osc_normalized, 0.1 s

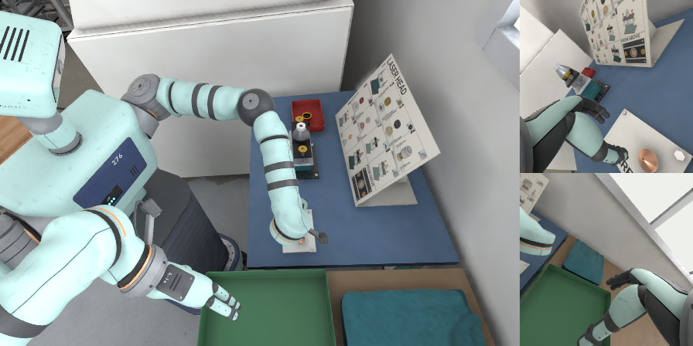R 480 -140 351, 0 0 -100, 100 0 0, 81, tips 13 -10 103, 18 89 104, 3 90 105. L 534 160 77, -1 1 -100, 21 -98 -1, 54, tips 13 -6 105, 18 -72 105, 3 -73 105. Base. Camera 636 -160 801, -32 48 -82, 91 41 -11

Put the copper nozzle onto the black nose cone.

[0.001, -0.003, -0.001, 0.000, 0.000, 0.000, -1.00, 0.000, 0.000, 0.000, 0.000, 0.000, 0.000, 0.000, 0.000, 0.000, 0.018, -0.054, -0.034, 0.000, 0.004, 0.096, -0.33, 0.000, 0.000, 0.000, 0.000, 0.000, 0.000, 0.000, 0.000, 0.000, 0.000, 0.000, 0.000]
